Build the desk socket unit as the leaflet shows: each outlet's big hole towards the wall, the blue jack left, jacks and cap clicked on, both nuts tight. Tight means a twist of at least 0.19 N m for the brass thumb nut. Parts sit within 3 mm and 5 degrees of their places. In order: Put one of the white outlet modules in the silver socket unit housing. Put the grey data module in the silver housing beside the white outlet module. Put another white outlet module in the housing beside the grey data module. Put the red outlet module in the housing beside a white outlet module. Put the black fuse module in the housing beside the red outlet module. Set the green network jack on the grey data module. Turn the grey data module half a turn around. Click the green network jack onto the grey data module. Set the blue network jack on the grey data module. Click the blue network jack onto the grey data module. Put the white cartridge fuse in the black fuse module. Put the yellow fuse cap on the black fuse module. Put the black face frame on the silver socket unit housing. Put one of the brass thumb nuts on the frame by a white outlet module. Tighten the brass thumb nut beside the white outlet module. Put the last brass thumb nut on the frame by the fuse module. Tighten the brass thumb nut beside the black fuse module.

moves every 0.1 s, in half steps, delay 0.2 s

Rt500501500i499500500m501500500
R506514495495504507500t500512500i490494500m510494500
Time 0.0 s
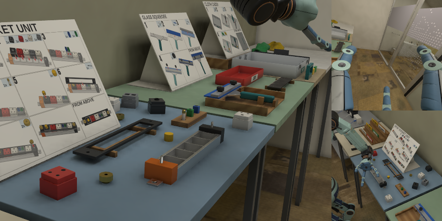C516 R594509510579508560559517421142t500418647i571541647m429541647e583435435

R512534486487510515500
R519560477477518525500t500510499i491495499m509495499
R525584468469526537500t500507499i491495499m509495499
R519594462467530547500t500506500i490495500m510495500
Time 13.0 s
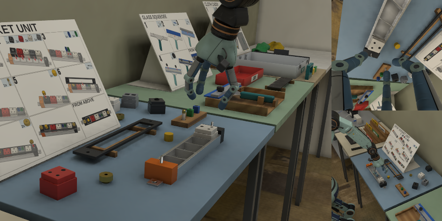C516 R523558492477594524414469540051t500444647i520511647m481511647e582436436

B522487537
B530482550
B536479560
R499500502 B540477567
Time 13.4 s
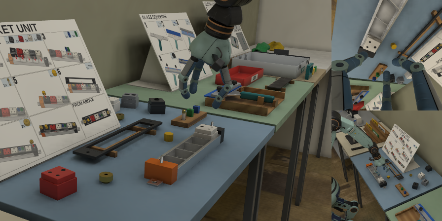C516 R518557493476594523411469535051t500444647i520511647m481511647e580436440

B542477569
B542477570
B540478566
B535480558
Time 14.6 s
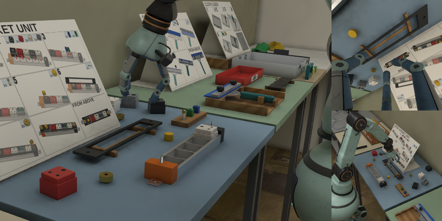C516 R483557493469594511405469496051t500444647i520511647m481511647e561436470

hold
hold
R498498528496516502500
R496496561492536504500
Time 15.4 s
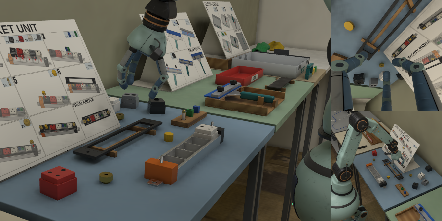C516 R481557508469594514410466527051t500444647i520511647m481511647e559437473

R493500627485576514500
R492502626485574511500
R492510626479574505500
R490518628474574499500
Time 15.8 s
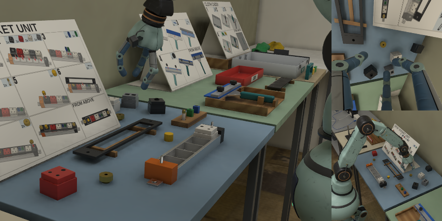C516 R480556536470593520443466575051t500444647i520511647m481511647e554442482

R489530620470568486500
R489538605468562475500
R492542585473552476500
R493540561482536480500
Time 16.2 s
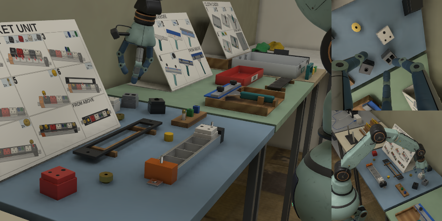C516 R477563565489599509496491599051t500444647i520511647m481511647e540463504

R497526535489520487500
hold
hold
R498498499502500501500
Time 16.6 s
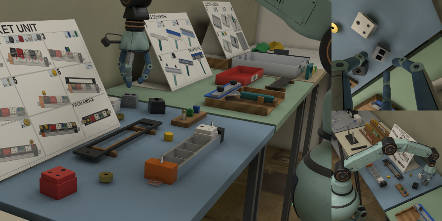C516 R477569574500600499513501599051t500444647i520511647m481511647e535480514

hold
R500502500
R501512498
R500526497
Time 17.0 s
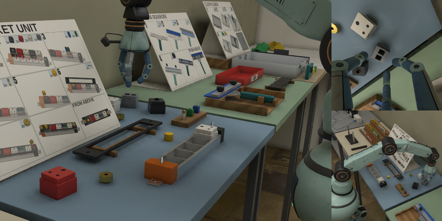C516 R477569573500600500513500599051t500444647i520511647m481511647e535479514

R497534498
R498534499
R498530499
R500524500
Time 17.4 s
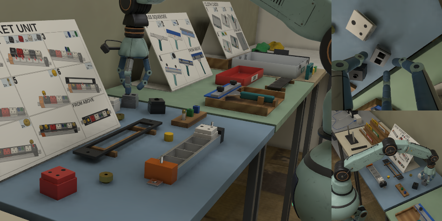C516 R477574573500600500513500599051t500444647i520511647m481511647e534481514

R500516500
hold
hold
R500500500t500505500i497498500m503499500
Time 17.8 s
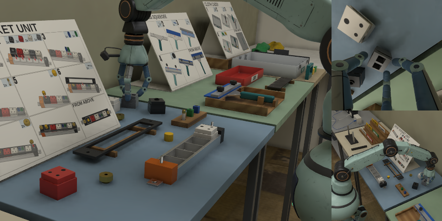C516 R476579573500600500513500599051t500444647i520511647m481511647e533483515

Rt500511500i492495500m508496500
hold
hold
Rt500503500
Rt500505500i496498499m503497499
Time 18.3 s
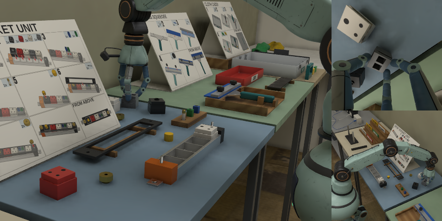C516 R477579573500600500513500599037t500453647i514508647m486508647e533483515

Rt500506499i495497498m503496498
Rt500507499i495496498m503495498
Rt500508498i496495497m503495497
Rt500509498i497494497m504494497
Ri499494497m504493497
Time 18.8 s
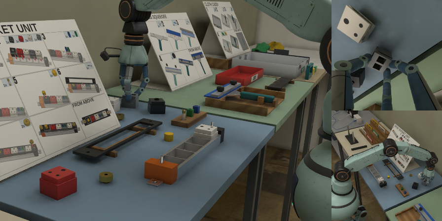C516 R477579573500600500513500599033t500454647i510508647m488508647e533483515

hold
R501496498
R502482494502498501500
R506466485505494503500
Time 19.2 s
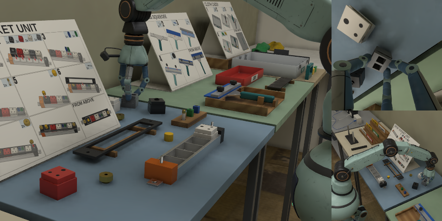C516 R477579573500600500513500599032t500454646i511507646m489507646e533483515

R517454458512484511500
R530448430519474521500
R541444407524466522500
R548446397526462518500
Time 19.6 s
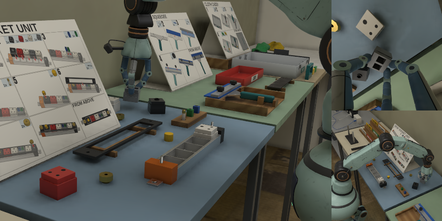C516 R479571567493599507505493600032t500454646i511507646m489507646e537472510

R551458389522460513500
R552470382518458505500
R552482382511456498500
R552492382507456493500
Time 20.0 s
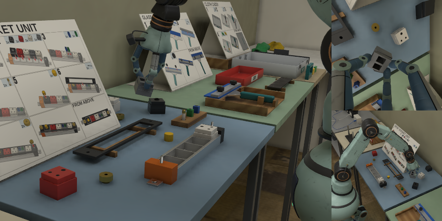C516 R490559541474594521474472592032t500454646i511507646m489507646e556442485

R552500382504456488500
R550504381502456484500
R549508383497454480500
R549512383493454475500
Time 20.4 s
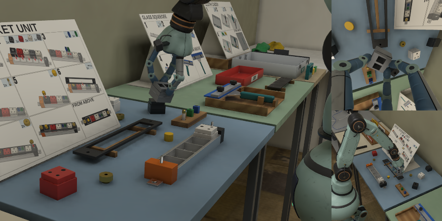C516 R501558518473594519447469579032t500454646i511507646m489507646e565435474

R546516386489456470500
R545520387485458465500
R536526411486466468500
R526530440489476477500
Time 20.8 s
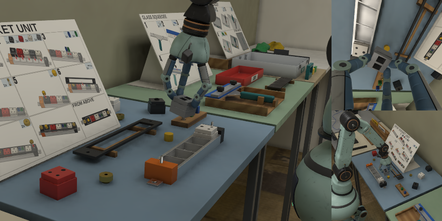C516 R513561489490599506416488554032t500454646i511507646m489507646e572432467

R514522466492486487500
hold
hold
R500500500498500499500
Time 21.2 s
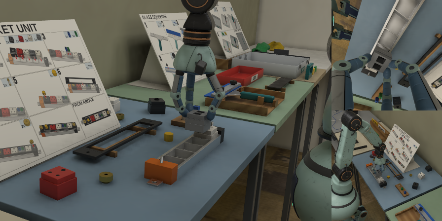C516 R517565481500600500410499543032t500454646i511507646m489507646e568433467

hold
R500502500
R502512501500502500500
R504522505502502501500
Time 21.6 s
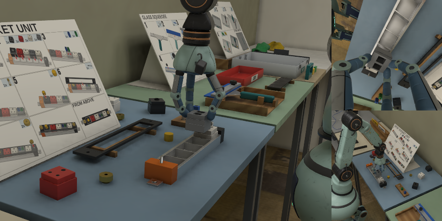C516 R517565481500600500410500543032t500454646i511507646m489507646e568433467

R502526504503502500500
R500524500
R500516500
hold
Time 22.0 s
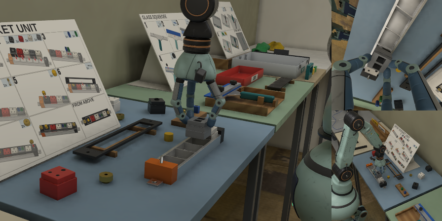C516 R518570481500600501411500545032t500454646i511507646m489507646e565434468

hold
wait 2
R500502500500500503500
R501504498
R501504498
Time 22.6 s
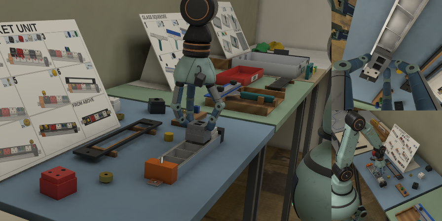C516 R518571481500600501411500545032t500454646i511507646m489507646e563435469

R500506500
hold
R500504500
R500504500
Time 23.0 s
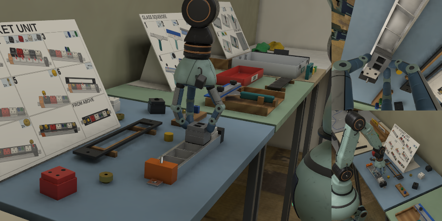C516 R518573481499600501411498545032t500454646i511507646m489507646e562435469

R500506500
R500508500
R500498500
Rt500502501i502499502m498500500
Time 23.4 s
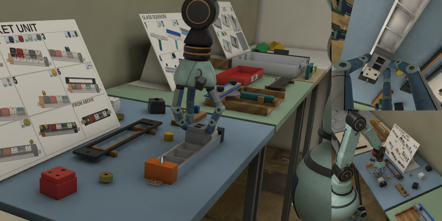C516 R518573481499600501411498545032t500454646i510507645m489507646e562436469

Rt500503501i503499503m497500500
R498500499t500505501i504499503m496499501
Rt500507500i503498502m496498501
R500500500t500508499i501497500m497497501
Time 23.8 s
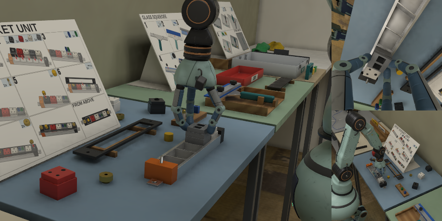C516 R518573481499600501411498545034t500453647i513508648m488508647e562436469

Rt500508498i498496497m499495500
R500504500
R501508498499500502500
R501510498
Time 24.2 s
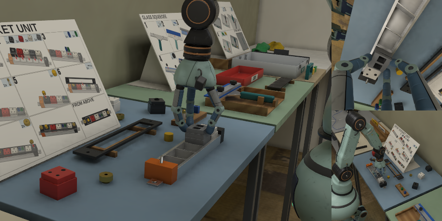C516 R518573481499600501411498545035t500455647i513508648m486508648e561436469

R502510501499500502500
R502508501498500503500t500501500i498498499m504498498
R501508498t500501499i497497498m507497496
R501510498499500502500i495496497m508497495
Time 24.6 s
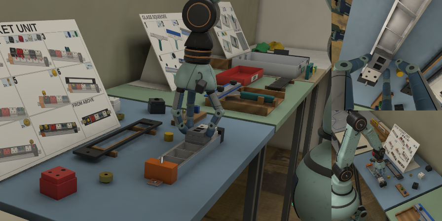C516 R518575481498600500410498544035t500455647i513508647m486508648e560436470

R500508500499500502500t500503499i495496496m507496495
R502504501t500505499i495496497m504495497
Rt500507500i497496498m500495500
hold
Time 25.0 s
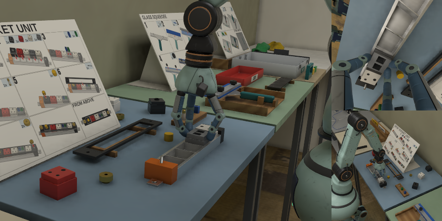C516 R518577481496600499411497545031t500453646i510507645m492507644e559437471

hold
Rt500488500i508505499m492504499
Rt500480498i508504499
Rt500474496i508504499m492505499
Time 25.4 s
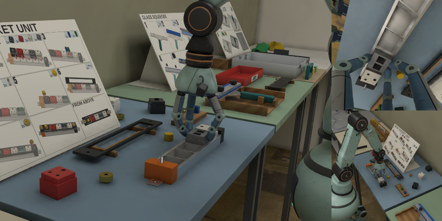C516 R518577481496600499411497545031t500453647i510507646m492508645e559437471

Rt500494499i508504500m491505499
Rt500507501i504502501m494502501
Rt500512502i502500502m497500502
Ri500499502m500499503
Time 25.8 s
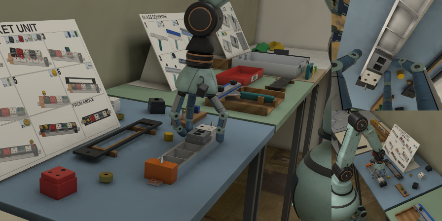C516 R518577481496600499411497545059t500434645i520512644m482513643e559437471

Ri499499501
Rm501499501
hold
Rm500499500
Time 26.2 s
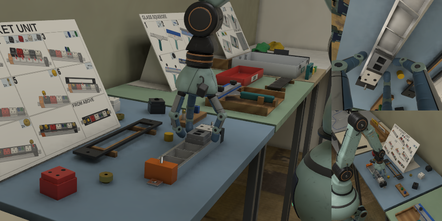C516 R518577481496600499411497545053t500443646i520512646m480512647e559437471

hold
R500496500
R499478502502498501500
R494460508502494504500
R475456532509476511500
R453460560518456520500
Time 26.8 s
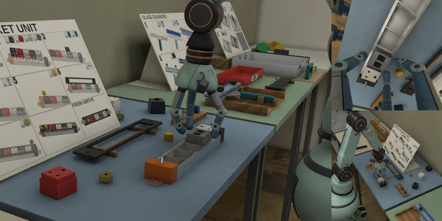C516 R518572482495600500410495543053t500443646i520512646m480512647e564435469

R435466579524442522500
R426470590528434520500
R423478595530432514500
R421486598531430505500
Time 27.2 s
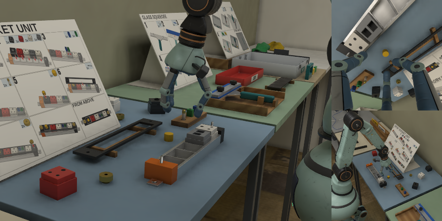C516 R504564498477597510403477500053t500443646i520512646m480511647e566434470

R417494600530430496500
R416500602526430491500
R417506600520432485500
R417508600516432477500
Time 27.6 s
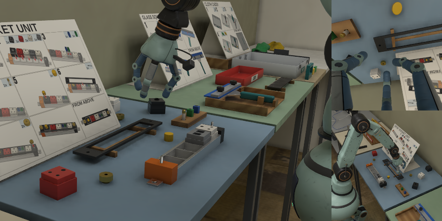C516 R488562517471595515414481453053t500443646i520512646m480511647e559438476

R419514597505434469500
R424518591492438463500
R438524574490448466500
R454528555488460475500
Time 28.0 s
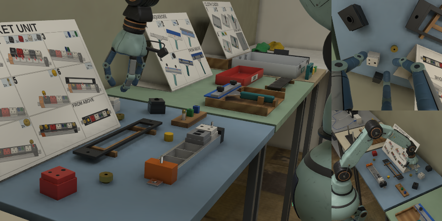C516 R468565540488599507452500412052t500443646i520512646m480511647e538458494

R472520532493476485500
hold
hold
hold
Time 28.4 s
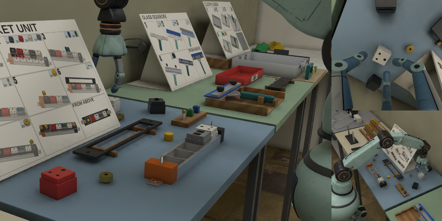C516 R462569548500600500471500404052t500443646i520512646m480511647e528474501

hold
R496514499
R492528497498500499500
R494532498
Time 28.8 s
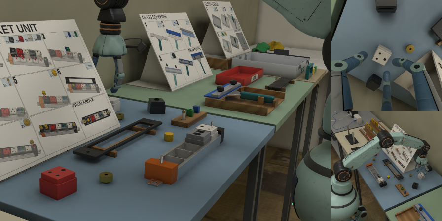C516 R462570548499600500470500405052t500443646i520512646m480511647e528475501

R496530499
R498526499
R501522498
R500512500
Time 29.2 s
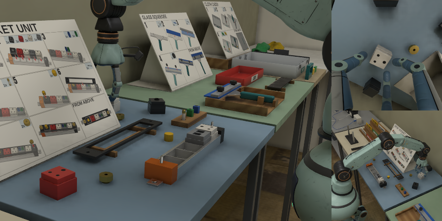C516 R461577547500600499470500405052t500443646i520512646m480511647e526479502

hold
R500500500
hold
Rt500512500i492495500m508495500
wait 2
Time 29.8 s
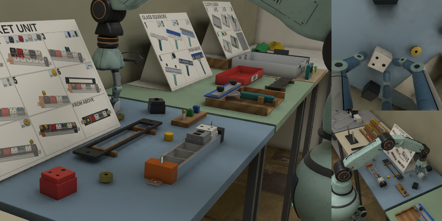C516 R461579547500600500470500405052t500443646i520512646m480511647e526479503

Ri497498500
Rt500504500i497498500m504498499
Rt500505501i496497500m505497499
Rt500507501i495496499m505496498
Rt500508500i496495498m505495498
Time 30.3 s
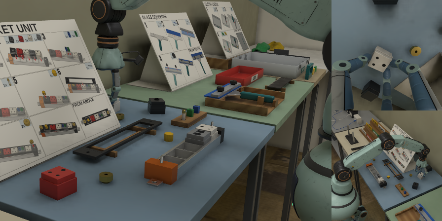C516 R461579547500600500470500405035t500453646i513508647m487508647e526479503

Rt500509499i496495497m503495497
Rt500509498i497494496m502494497
hold
hold
hold
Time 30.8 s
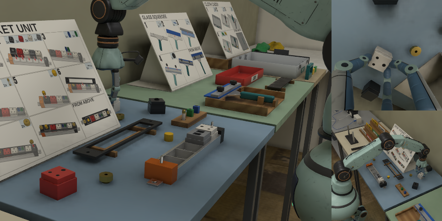C516 R461579547500600500470500405032t500454648i511507647m490508647e526479503

R500482500
R500462500502500501500
R500436500505500506500
R501414498507500510500
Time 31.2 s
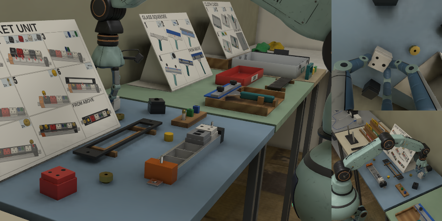C516 R461575547500600500470500405032t500454647i511507646m490507646e527477502

R504394498508500513500
R504384498510500514500
R502384497515500520500
R502392497518500527500
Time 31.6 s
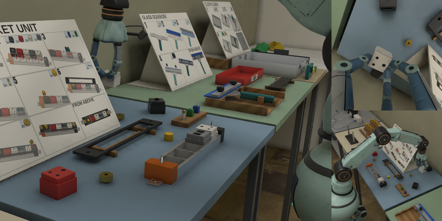C516 R461556547491599506470503405032t500454647i511507646m490507646e532466498

R504424498521500529500
R504462498521500529500
R501486498512500518500
R500496500504500505500
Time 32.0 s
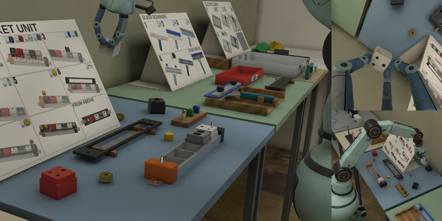C516 R461535547468592521469511406032t500454647i511507646m490507646e548447487

hold
hold
hold
B494505500
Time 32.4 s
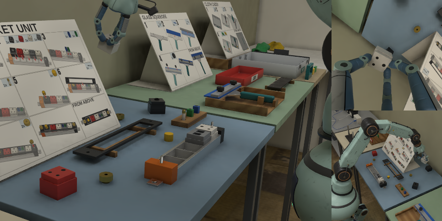C516 R461535547466591523468512406032t500454647i511507646m490507646e549446486

B483514500
B475521500
B472523501
B475521501
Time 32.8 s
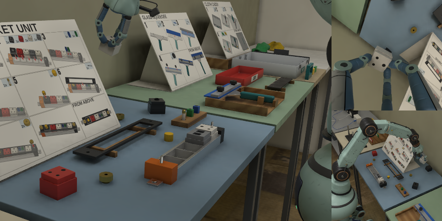C516 R464535540466591523468512406032t500454647i511507646m490507646e552447479

B483514500
hold
hold
hold
